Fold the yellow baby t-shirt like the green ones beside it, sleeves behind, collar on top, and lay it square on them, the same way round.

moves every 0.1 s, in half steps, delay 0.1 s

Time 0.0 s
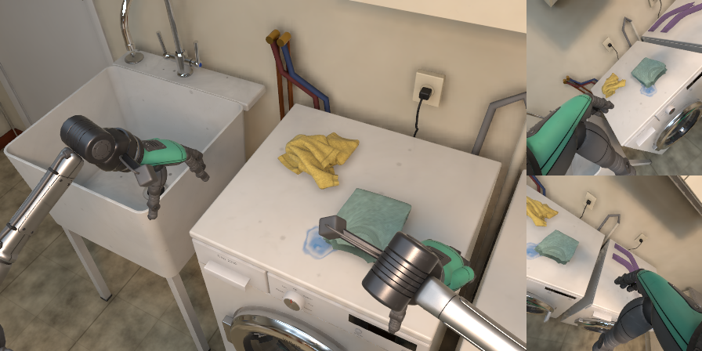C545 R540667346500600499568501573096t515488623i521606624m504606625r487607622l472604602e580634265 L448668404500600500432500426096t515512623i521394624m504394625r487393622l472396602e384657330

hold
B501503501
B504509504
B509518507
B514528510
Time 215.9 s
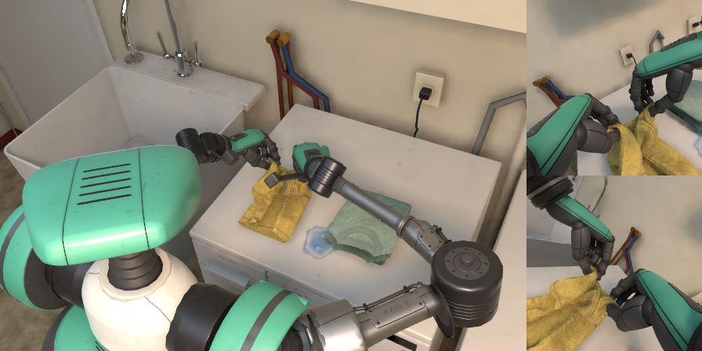C545 R503720458490595529489469595000t518545621i522560626m503559625r488554622l473556610e559669351 L487720469544590502438532429000t517456623i521442626m504445626r487450622l473449610e375721434

R502510495t501524488l500499500e502500495 L504510494504504500500
R500512494502500499500 L500512494505504502500
R499512492 L499514492505504502500
R496516491502500499500r500499500 L498514490505504502500
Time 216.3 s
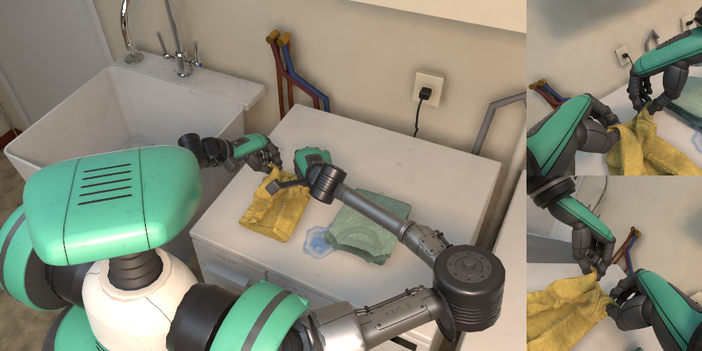C545 R504723457491595531489468594000t518545622i522561626m503560625r488554622l473555610e559670350 L488722467543590504435534432000t517456623i521442626m504445626r487450622l473449610e374721434

R496516491t501524487i498480492m501489495 L496514491
R496514491504500499500 L495514491503502503500
R496512491 L495512491505504502500
R494510490 L496508491505506502500
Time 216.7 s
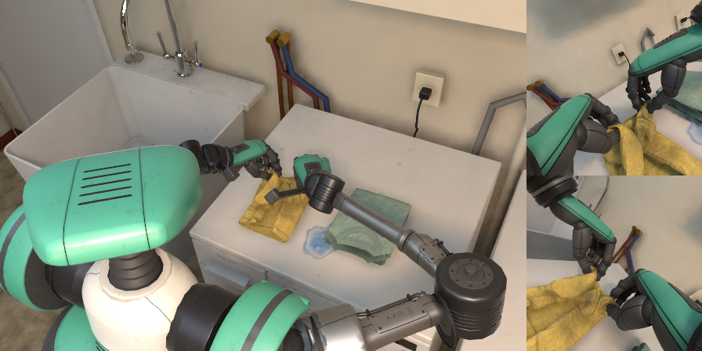C545 R503725455491594533489466594000t518545622i521561626m504560625r488553622l473555610e560672349 L487725466542591505433535434000t517456623i521442626m504445626r487450622l473449610e373722433

R494508490 L496508489504506505500
R494506490502500499500 L494508490504504505500
R492506490 L491506488506504504500
R491506488 L490506487506506504500
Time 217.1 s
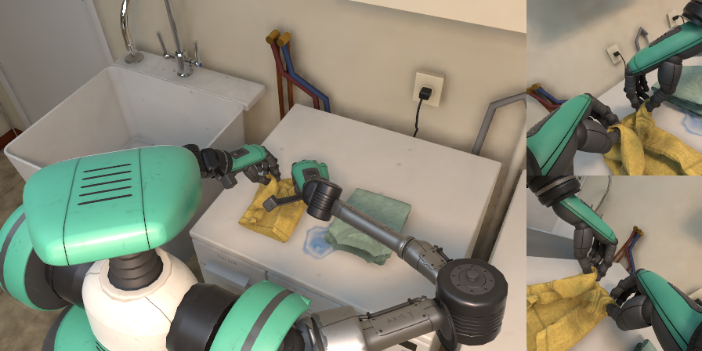C545 R502727453491594534489466593000t518545622i521561626m504560625r488553622l473555610e560674347 L486727464539592507430535438000t517456623i521442626m504445626r487450622l473449610e371721432

R490506487 L490504487504506505500
R490504485 L490502487503506503500
R489502487501500497500 L491502488503504503500
R493502492 L493502494503502503500
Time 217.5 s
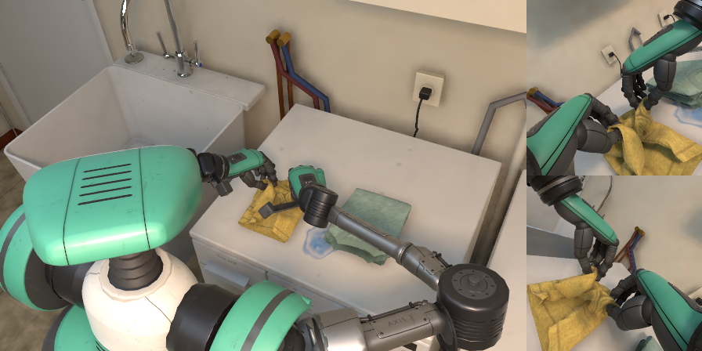C545 R500728450492594534489465593000t518545622i521561626m504560625r488553622l473555610e560675346 L484728461537592509426535442000t517456623i521442626m504445626r487450622l473449610e368720432

L497500497
R500500500
hold
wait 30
R496500495 L496500495501502502500
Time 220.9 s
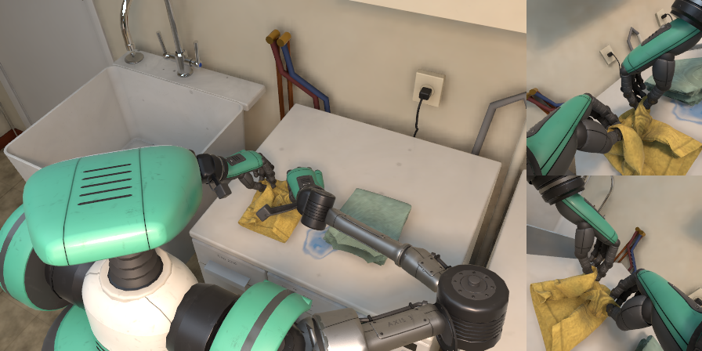C545 R499728450492594534488465593000t518545622i521561626m504560625r488553622l473555610e560676346 L483728460536593509426535443000t517456623i521442626m504445626r487450622l473449610e368720432

R490502491 L491502493503504503500
R487502490 L487502490503504503500
R487502490 L487502490503504503500
R487502490503500501500 L488502492503504503500
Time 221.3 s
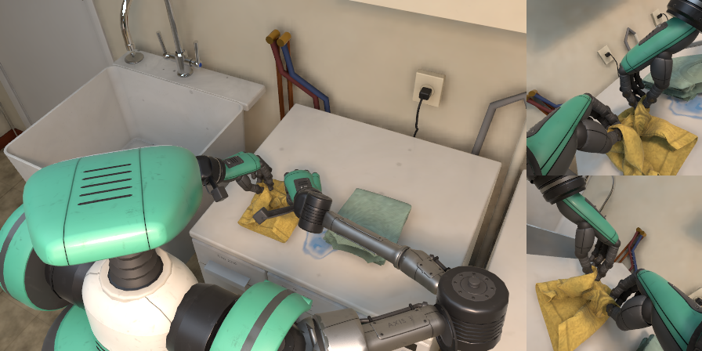C545 R497729448492594534488465593000t518545622i521561626m504560625r488553622l473555610e560677346 L481728458534593510423534446000t517456623i521442626m504445626r487450622l473449610e365719431

R488504492 L488502492503504503500
R488504492 L488502492503504503500
R487502490 L489502489503504503500e484488502
R487502490 L489504489503504503500
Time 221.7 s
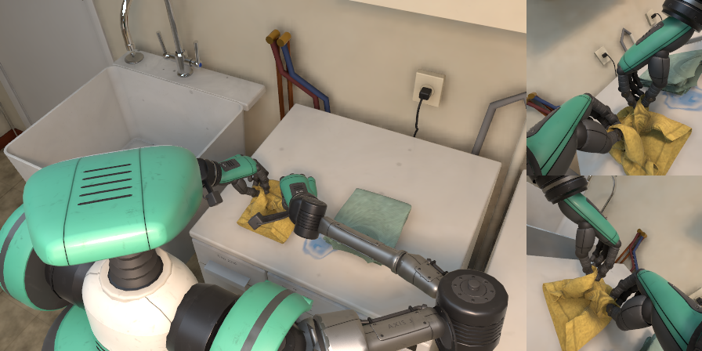C545 R495730446492593535489464593000t518545622i521561626m504560625r488553622l473555610e560678346 L479729457533594511421534448000t517456623i521442626m504445626r487450622l473449610e363718431

R490502491 L490504491503504503500
R488504492 L488504492503504503500
R488504492 L488504492503504503500
R487504490 L489504489
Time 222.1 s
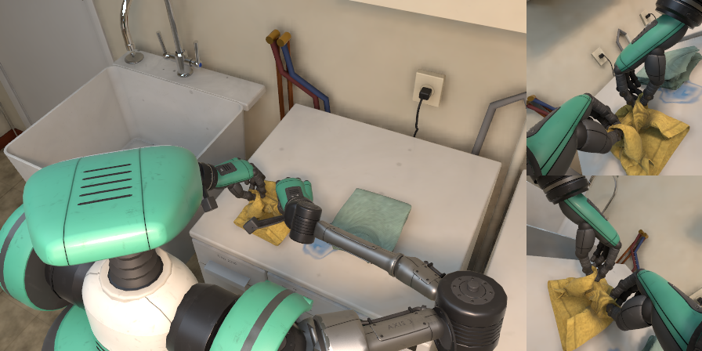C545 R492730444492593535489464593000t518545622i521561626m504560625r488553622l473555610e560679346 L476730455531594513419534452000t517456623i521442626m504445626r487450622l473449610e360716431

R489504489 L490502491503502503500
R490504491 L488502492503502503500
R490504491 L490504491501504502500
R488504492 L490506491501504502500
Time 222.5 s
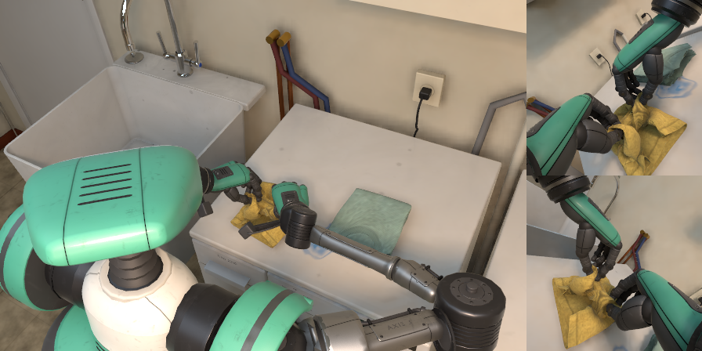C545 R490731442492593535489464593000t518545622i521561626m504560625r488553622l473555610e560681346 L474731453530594514417533454000t517456623i521442626m504445626r487450622l473449610e357714430

R488504492 L488504492503502503500
R490504491 L490504491503502503500
R490504491 L490504491
L493504494501502502500
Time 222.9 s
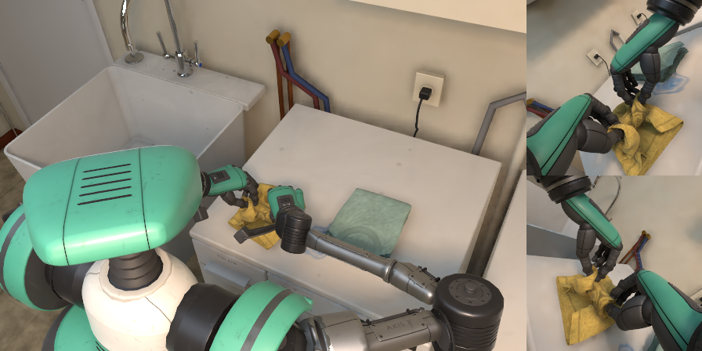C545 R488732440492593535489464593000t518545622i521561626m504560625r488553622l473555610e560682346 L472732451528595515416532456000t517456623i521442626m504445626r487450622l473449610e354713429

L497500499
R500500500
hold
hold
hold
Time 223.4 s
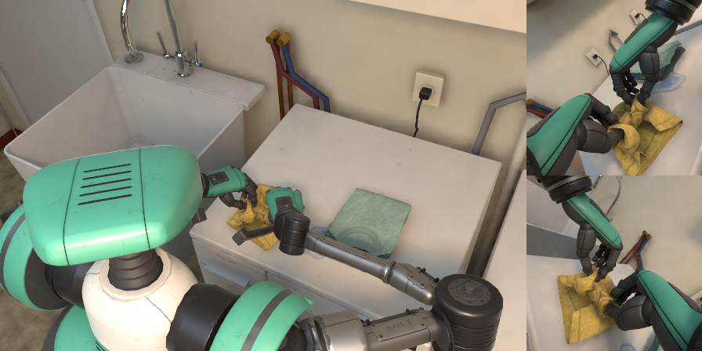C545 R487732440492593535489464593000t518545622i521561626m504560625r488553622l473555610e560682346 L471732451528595515416532457000t517456623i521442626m504445626r487450622l473449610e354712429

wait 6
R504490505499500498500 L504490505497500499500
R506482510497502499500 L507480512495500498500
R508478514496502500500e499474513 L509476518492500497500
R508478516496502500500 L509478518
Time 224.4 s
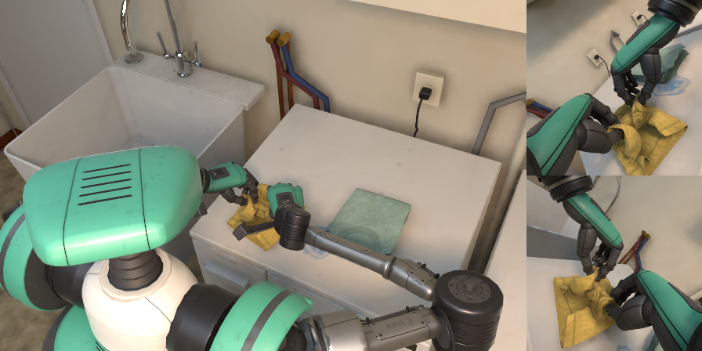C545 R488730442493594534489466593000t518545622i521561626m504560625r488553622l473555610e560679348 L473729453529595512416532455000t517456623i521442626m504445626r487450622l473449610e356712431

R509478518496502501500 L509480518495498498500
R509478518496502501500 L509480518492498497500
R509480518496502500500 L512480519492500497500
R512482519496502500500 L511480522495500498500
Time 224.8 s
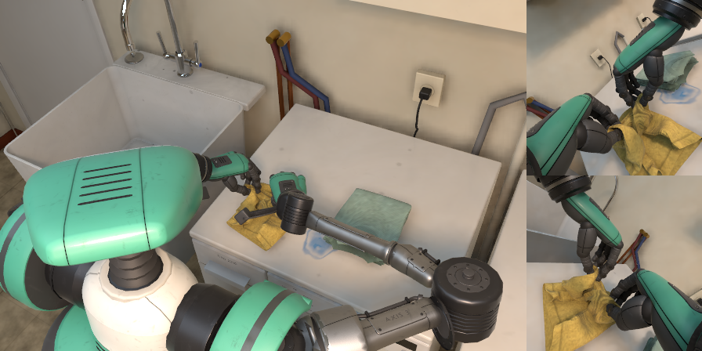C545 R490725446493595531491469595000t518545622i521561626m504560625r488553622l473555610e559675350 L475725457531595507417531453000t517456623i521442626m504445626r487450622l473449610e359712433

R511484522496502500500 L511482522495498498500
R511484522496502501500 L511484522493498498500
R512484521495502504500 L513486523494500500500
R514484525495504504500 L514486525494500502500
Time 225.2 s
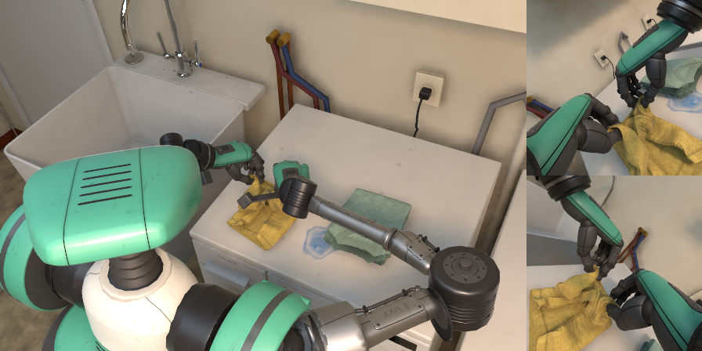C545 R493723450493596528492471596000t518545622i521561626m504560625r488553622l473555610e559673352 L477722461532595504418530451000t517456623i521442626m504445626r487450622l473449610e361712435

R515486526495504504500 L515486526494500502500
R515486528496504506500 L516486530494500502500
R516486530494504507500 L516488530493500505500
R516486530494504507500 L516488530493500505500
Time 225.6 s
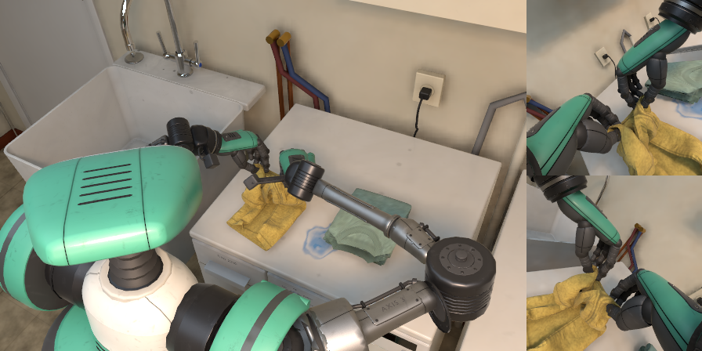C545 R496720456489597523496476597000t517545622i521561626m504560625r488553622l473555610e557670356 L480719468529596499417525450000t517456623i521442626m504445626r487450622l473449610e369711440

R516488530496504506500 L516488530494500502500
R517490532495504504500 L516490530494500502500
R516492530495504504500 L516494530495500504500
R516494530496504506500 L514496531495500504500
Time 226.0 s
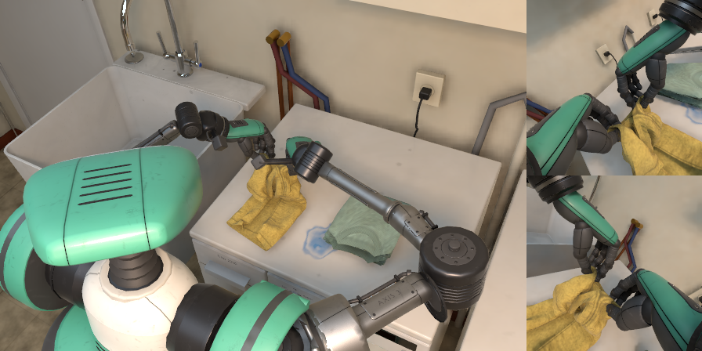C545 R499718463486597520500480598000t517545622i521561626m504559625r488553622l473555610e555668359 L484717474527596494416520449000t517456623i521442626m504445626r487450622l473449610e376710443

R515498528496502506500 L514498529494500502500
R515498528495502504500 L515498528494500502500
R515498528497504503500 L515498528497500503500
R515498526497504503500 L515498526497500503500
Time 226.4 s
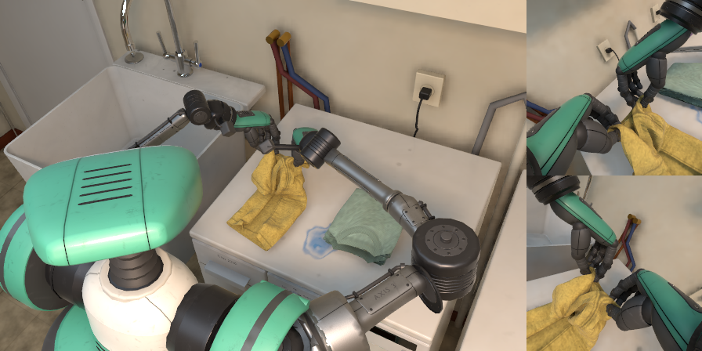C545 R502718468483597517502483599000t517545622i521561626m504559625r488553622l473555610e554668362 L486717480525596491416517449000t517456623i521442626m504445626r487450622l473449610e380709445

R515500526497504503500e489494517 L515500526496500501500
R515498526497504503500 L515500526496500501500
R515498526497504503500 L513498527496500501500
R515500526497504503500 L513500527
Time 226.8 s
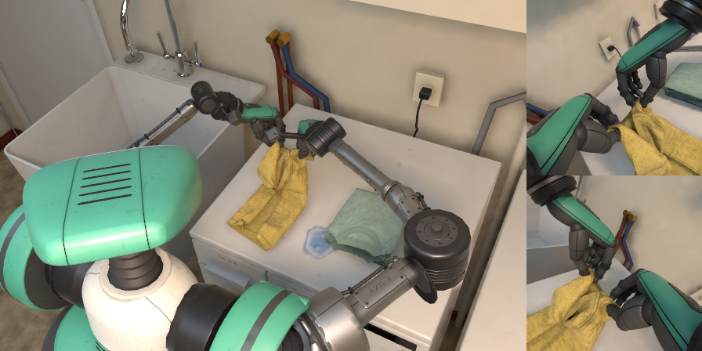C545 R505718475481597514505486599000t517545622i521560626m504559625r488553622l473555610e551668367 L490717486523596487415513448000t517456623i521442626m504445626r487450622l473449610e388706447

R515500526497504503500 L515500526497498503500
R515498526 L515500526
R515498526496502501500 L515498526496500501500
R514500525497504503500 L514500525496500501500
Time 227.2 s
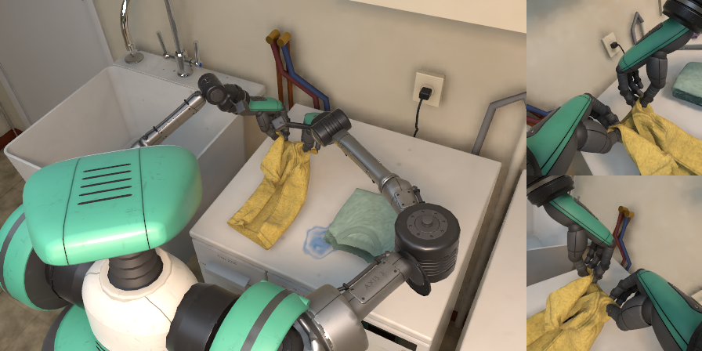C545 R508718481479597512508489599000t517545622i521560626m504559625r488553622l473555610e548668371 L493717492521597485415511448000t517456623i521442626m504445626r487450622l473449610e394704449

R514500525497504503500t502525487 L514500525496500501500
R513500523497504503500 L511500523496500501500
R508500514 L508500514
Rl500499500
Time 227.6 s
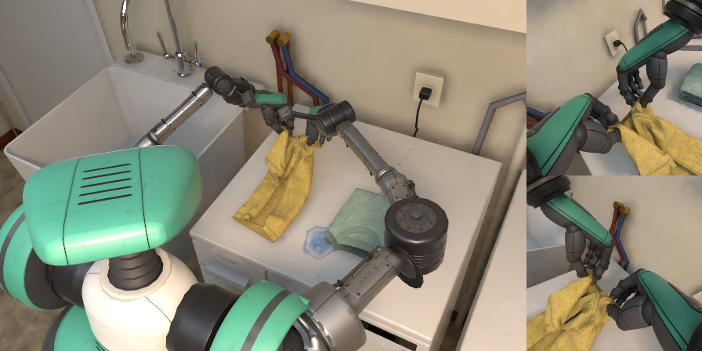C545 R511718485477597510510492599000t517545622i521560626m504560625r488553622l473555610e545669375 L495717497520596482415508447000t517456623i521442626m504445626r487450622l473449610e399702450

R500498500
hold
hold
hold
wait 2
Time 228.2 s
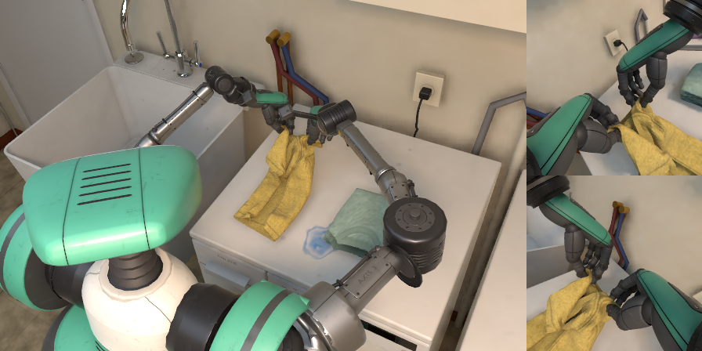C545 R511718485477597511510492599000t517545622i521561626m504560625r488553622l473554610e545669375 L495717497520596482415508447000t517456623i521442626m504445626r487450622l473449610e399702450

R496492491 L495492493
R492486484501498497500 L492486484503500501500
R490484480 L490484480
R490484480501496497500 L488484481502500499500
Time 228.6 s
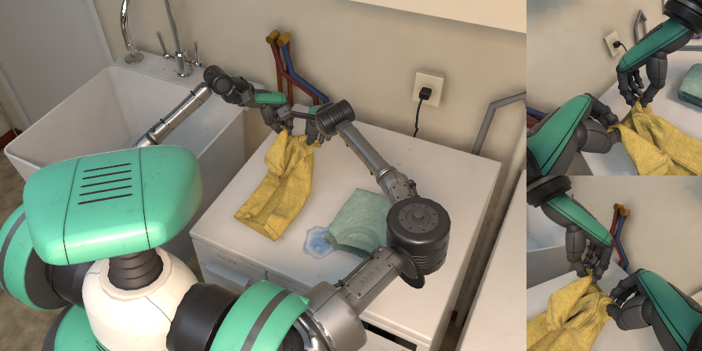C545 R509716483478597511509491599000t517545622i521561626m504560625r488553622l473554610e547668373 L494715494520597483415509447000t517456623i521442626m504445626r487450622l473449610e396702450

R490486480 L489484483504500499500
R490486480502498499500 L490486480
R490488480502498499500 L490490480502500499500
R490490480501496497500 L490490480
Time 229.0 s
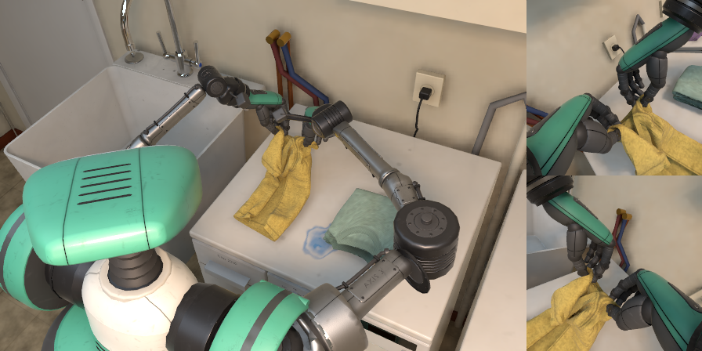C545 R508714479479597512508489599000t517545622i521561626m504560625r488553622l473554610e549667370 L492713491521597485416510447000t517456623i521442626m504445626r487450622l473449610e394703449

R490492480501496497500 L488492481502500499500
R488494479501498497500 L489492478
R488494479503498497500 L489494478503502497500
R489494478503496497500 L488494479
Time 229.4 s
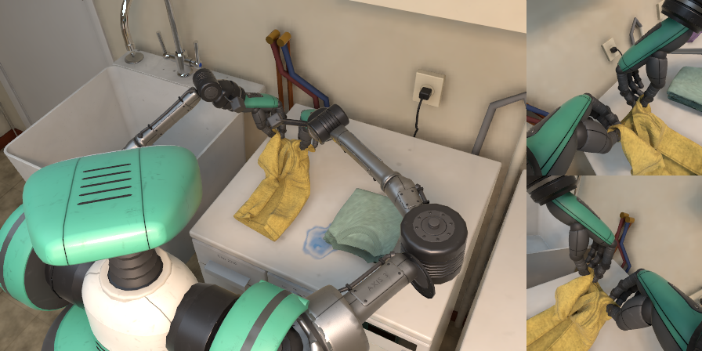C545 R505712474481597513505487599000t517545622i521561626m504560625r488553622l473554610e551665367 L490711486522597487415512448000t517456623i521442626m504445626r487450622l473449610e389704448

R489496478503496497500 L487496477504500499500
R489498478503498497500 L489498477504500499500
R487498477503498497500 L489498478504500499500
R487498477503496497500 L489496477503500497500
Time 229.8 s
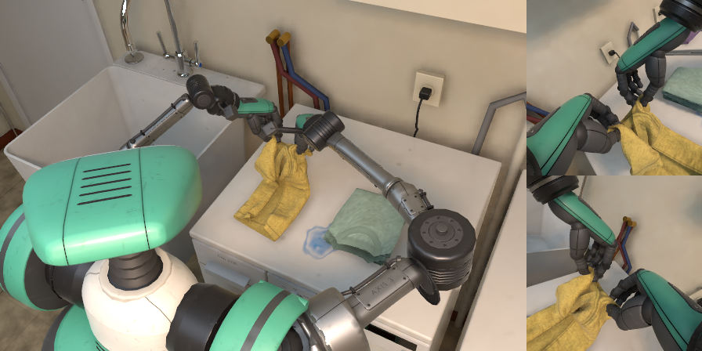C545 R503711470484597515502485599000t517545622i521561626m504560625r488553622l473554610e553665364 L487711481523597490416515448000t517456623i521442626m504445626r487450622l473449610e385706447

R489498477503496497500 L487496477503500497500e473500498
R486498475503496497500e507488484 L487498477504500499500
R488498475503498497500e507490484 L488498475504500499500
R486496475503498497500 L488498475504500499500
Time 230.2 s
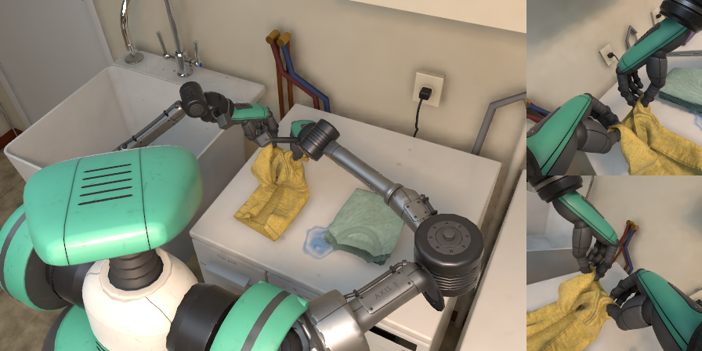C545 R501711465485597517499482598000t517545622i521561626m504560625r488553622l473554610e554664361 L485710477525597493416518449000t517456623i521442626m504445626r487450622l473449610e381706447

R486500475503496497500 L486500475504500499500
R487498477503496497500 L487498477503500497500
R492500486 L492498486
hold
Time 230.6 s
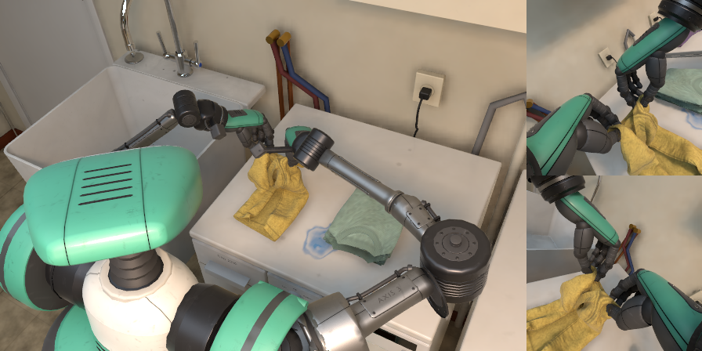C545 R498711460487597520497480598000t517545622i521561626m504560626r488553622l473554610e556664358 L483710472527596495416521449000t517456623i521442626m504445626r487450622l473449610e376707445

R500500500500500500500
hold
hold
hold
hold
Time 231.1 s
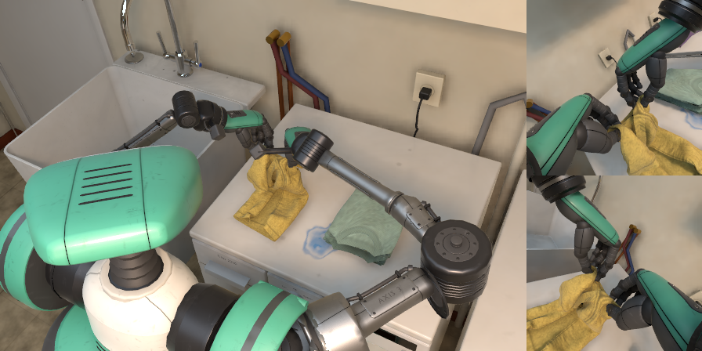C545 R498711460487597520497480598000t517545622i521561626m504560626r488553622l473554610e556664358 L483710472527596495416521449000t517456623i521442626m504445626r487450622l473449610e376707445

hold
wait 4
R500506496502500499500 L500506496502500499500
R502512493503498497500 L502512493504500499500
R501516491503498497500 L501516491506500498500
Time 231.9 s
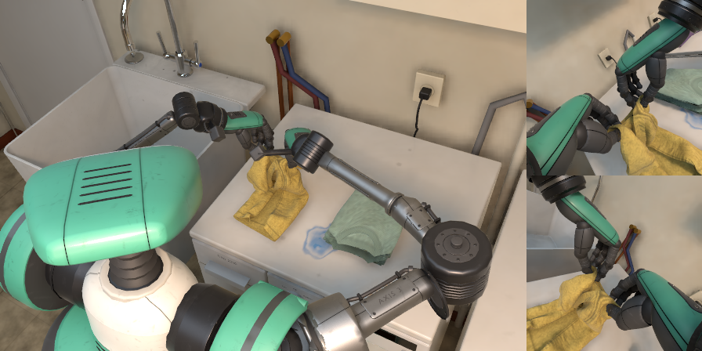C545 R498712460488597520497479598000t517545622i521561626m504560626r488553622l473554610e556664357 L483711471527596496416521449000t517456623i521442626m504445626r487450622l473449610e375707445

R499516492503498497500 L499516492
R498516490503498497500 L498516490504500499500
R501514491504498499500 L499514492504500499500
R500514489504498499500 L498516490503500497500
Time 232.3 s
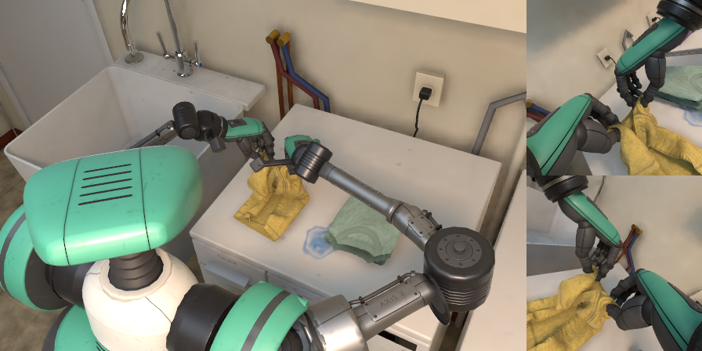C545 R498715458490597523495476597000t517545622i521561626m504560626r488553622l473554610e557666355 L483715470529596499417524450000t517456623i521442626m504445626r487450622l473449610e373709443

R498516490503498497500 L498516490503500497500
R496516491503498497500 L496516491504500499500
R496516491503498497500 L496514491
R497516488503498497500 L497516488502500499500
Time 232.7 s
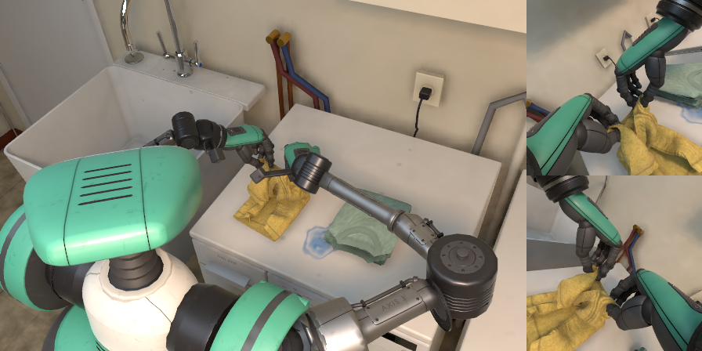C545 R498719456491596525493474596000t517545622i521561626m504560626r488553622l473554610e558669354 L482718468530595501417527451000t517456623i521442626m504445626r487450622l473449610e370711441

R497516488503498497500 L497516488503500497500
R495516487503498497500 L496516489
R493516488502498495500 L493516488504500499500
R493516488 L493514488
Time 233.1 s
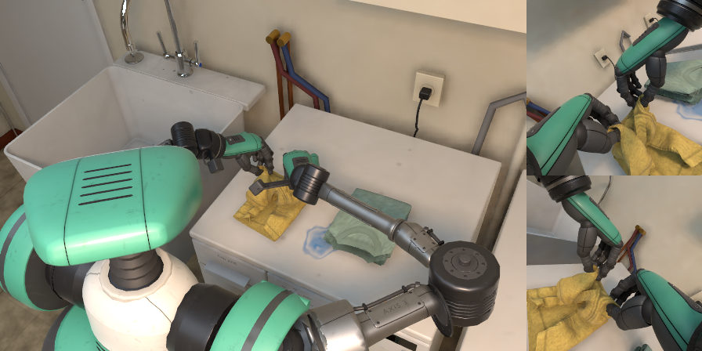C545 R497722454494596527490472596000t518545622i521561626m504560626r488553622l473554610e558671353 L482722465532595503418529451000t517456623i521442626m504445626r487450622l473449610e368712438

R493514488501498497500 L493514488504500499500
R491512488503498497500 L492512490
R489512489 L489512489
R489512489502500499500 L489510487502500499500
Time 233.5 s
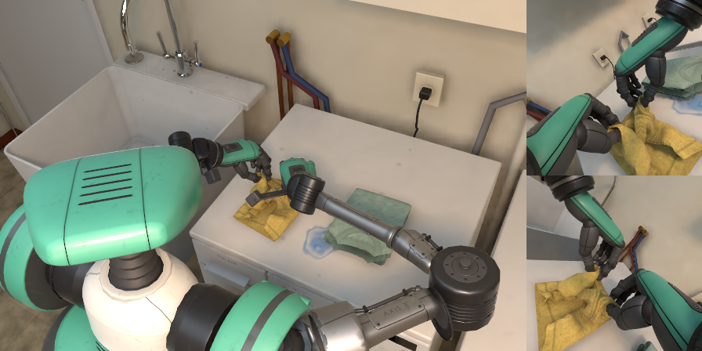C545 R496725452495596529489471595000t518545622i521561626m504560626r488553622l473554610e559672352 L480724463532595505418531452000t517456623i521442626m504445626r487450622l473449610e365713437

R489510487502500499500 L489510487
R488510485 L489510487502502499500
R488510485502500499500 L487510488501500497500
R489510487 L486508486501500497500
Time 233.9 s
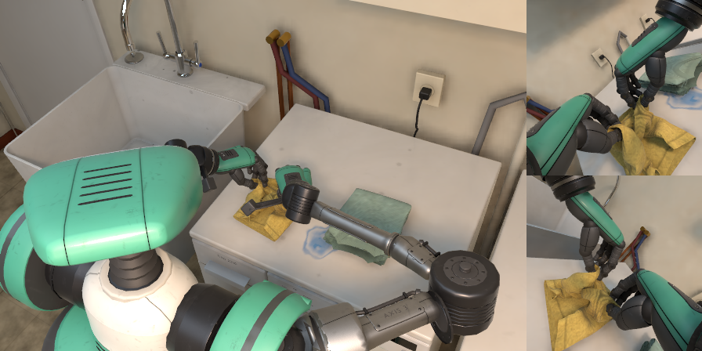C545 R493728448496595530489470595000t518545622i521561626m504560626r488553622l473554610e559675351 L477727460533594506418532453000t517456623i521442626m504445626r487450622l473449610e360713434

R489508487501500497500 L489508487502500499500
R489510487501500497500 L489510487502500499500
R487510490502500499500 L489510489504500499500
R487510490502500499500 L487510490
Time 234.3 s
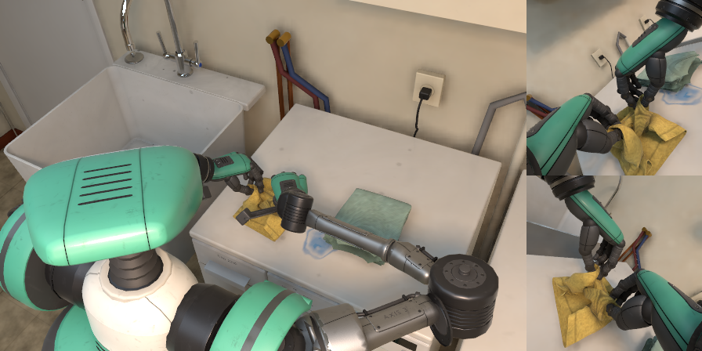C545 R491729446497595531488469594000t518545622i521561626m504560626r488553622l473554610e559677351 L475729458534594508418534453000t517456623i521442626m504445626r487450622l473449610e358712432

R487508490504500499500 L487508490502500499500
R487508490 L487508490
R487508490502500499500e498502505 L487508490502500499500
R488508492501500497500 L488508492
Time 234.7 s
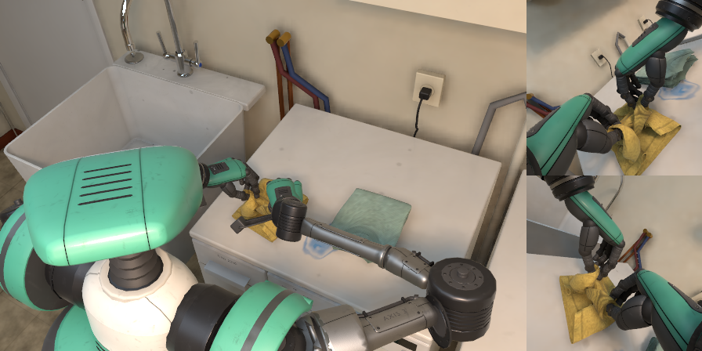C545 R488731444497594533488467594000t518545622i521561626m504560626r488553622l473554610e558679352 L473731456535593509418535454000t517456623i521442626m504445626r487450622l473449610e354711430

R488508492 L488508492502500499500
R493506494502500499500
hold
hold
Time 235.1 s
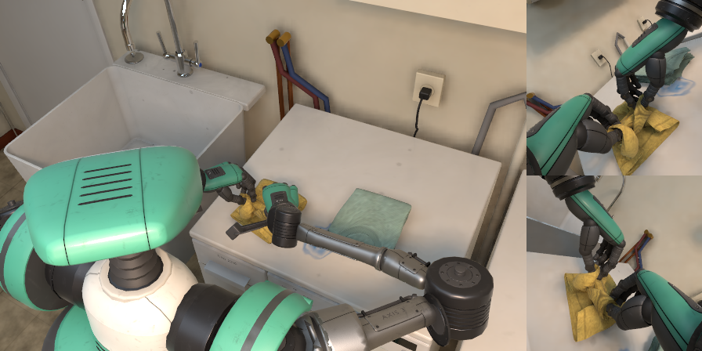C545 R487733443499594534488466593000t518545622i521561626m504560626r488553622l473554610e558680352 L471732454535593510419536454000t517456623i521442626m504445626r487450622l473449610e351710428

R500498500
hold
R497500499 L498500501
R495502498 L496502501
R493506498 L496506501
R492506497498500501500 L494506502
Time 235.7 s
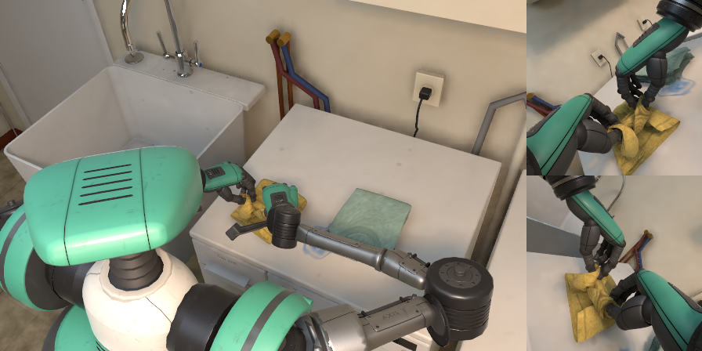C545 R486733443498594534488466593000t518545622i521561626m504560626r488553622l473554610e558680353 L471732455535593510419536454000t517456623i521442626m504445626r487450622l473449610e350710428

R492506497 L494506502499500498500
R492506497 L495506504
R493506498 L497506503
hold
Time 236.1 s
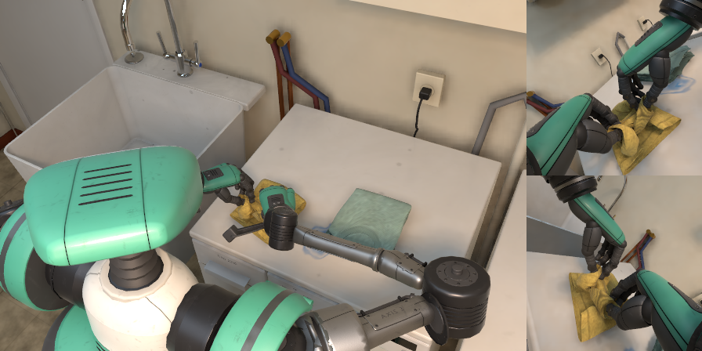C545 R484734442498594533488467594000t518545622i521561626m504560626r488553622l473554610e557681354 L470734455536593510419536454000t517456623i521442626m504445626r487450622l473449610e349709427

hold
R499500498
Rt501521489i499481493m501490496
Rt500516493i499485495m501491497 L497500499t499494498i500509497m500503498r500498500l500498500
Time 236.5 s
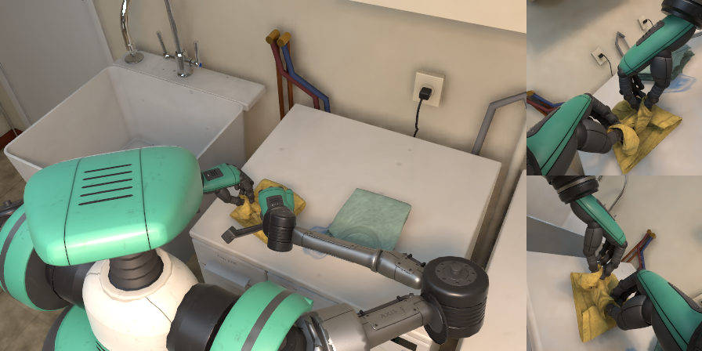C545 R484735442498594533488467594000t518545622i521561626m504560626r488553622l473554610e557681354 L470734455536593510419536454000t517456623i521442626m504445626r487450622l473449610e349709427

R499498498498500501500t500513494i499486495m500492497 L497498499498498501500t499503500i500504498m500499499r500494500l500495500
Rt499507497i499489496m500494497r500501500l500502500 L497498499t498509501i500500499m500497499r500493500l500492500
R499498498498498501500t498497500i500495498m500498498r500505500l500505500 L499498498499500503500t498508501i500500499r500493500l499493500
R499498498t498490502i500500499m500501499r500508500l499508500 L497498499t498510501i500496500m500495500r500494500l500493500
